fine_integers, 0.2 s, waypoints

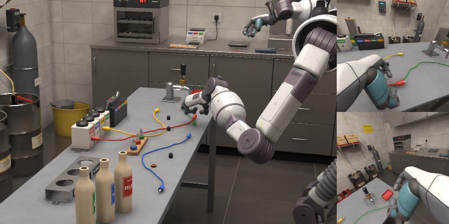R 590 -427 1186, 49 42 -76, 66 -75 1, 14, tips 24 34 133, 26 82 135, 9 54 93. L 678 33 846, 13 -53 -84, -97 -25 1, 20, tips 24 -30 133, 25 -87 135, 9 -54 93. Base. Camera -308 2312 1586, 43 -86 -28, -89 -45 1
59043,-42678,118629,-25653,-9776,-9472,1375,2364,3408,13329,2579,8207,13532,874,5439,9276,67824,3300,84560,21499,-16623,6272,2017,2395,-2996,13330,2521,-8665,13520,860,-5440,9282,0,0,0

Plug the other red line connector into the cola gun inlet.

59028,-42658,118631,-25654,-9779,-9472,1422,2368,3410,13329,2558,8276,13537,876,5447,9240,67995,3165,84459,21415,-16708,6247,1997,2388,-2988,13330,2520,-8679,13527,811,-5408,9359,-10,20,1
